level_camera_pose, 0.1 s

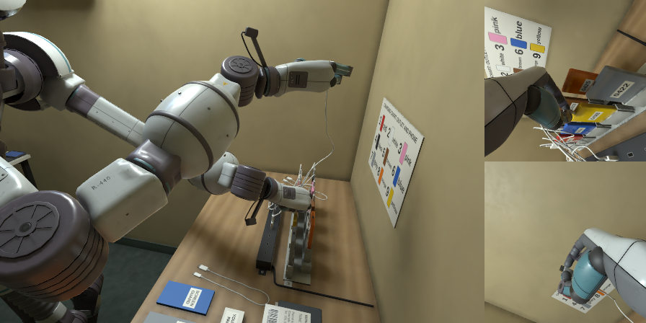R 223 90 717, 63 1 78, 78 1 -63, 2, tips 24 42 133, 27 73 135, 9 55 79. L 189 534 755, 24 73 64, -97 17 17, 0, tips 22 -45 153, 25 -67 155, 9 -55 78. Base. Camera 718, 1 44 90, 100 -2 0
R556523429563501578578501437002t500500500i500500500m500500500 L547633439524573564403517517000t500500500i500500500m500500500 B500500500

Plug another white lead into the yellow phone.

R556523429563501578578501437000t501508496i501492495 L547634438524573564403516518000t504485495i503516494m500500501
